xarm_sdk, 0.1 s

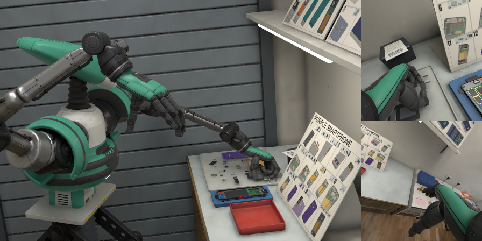R 414 -413 1301, 0 0 -100, 100 0 0, 96, tips 15 -12 123, 21 106 124, 4 106 125, -13 107 122, -28 104 102. L 548 394 852, 16 -35 -92, -93 -36 -2, 10, tips 17 -28 107, 18 -63 109, 6 -43 74, -10 -40 66, -22 -39 60. Base. Camera 797 -1554 1650, -26 93 -27, 96 25 -9
right.set_servo_cartesian([414.4, -412.7, 1300.9, -179.9, 0.0, 90.0])
right.set_gripper_position(850)
right.move_thumb(14.9, -12.0, 123.1)
right.move_index(21.1, 105.6, 124.2)
right.move_middle(3.9, 106.3, 125.3)
right.move_ring(-12.5, 106.7, 121.6)
right.move_little(-28.1, 104.4, 102.2)
left.set_servo_cartesian([547.9, 393.7, 851.8, -178.8, -22.4, -69.0])
left.set_gripper_position(89)
left.move_thumb(17.4, -27.8, 107.0)
left.move_index(18.0, -62.5, 108.9)
left.move_middle(5.8, -43.1, 73.7)
left.move_ring(-9.8, -40.1, 66.1)
left.move_little(-21.7, -38.9, 59.9)
base.move(0.0, 0.0, 0.0)

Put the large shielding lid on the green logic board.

right.set_servo_cartesian([414.7, -412.8, 1300.8, -179.8, 0.0, 90.0])
left.set_servo_cartesian([547.9, 393.4, 851.2, -178.9, -22.3, -69.0])
left.set_gripper_position(0)
left.move_thumb(17.4, -30.8, 105.0)
left.move_index(18.5, -59.2, 105.9)
left.move_middle(5.8, -43.1, 70.7)
left.move_ring(-9.8, -40.1, 63.1)
left.move_little(-20.7, -38.9, 57.9)
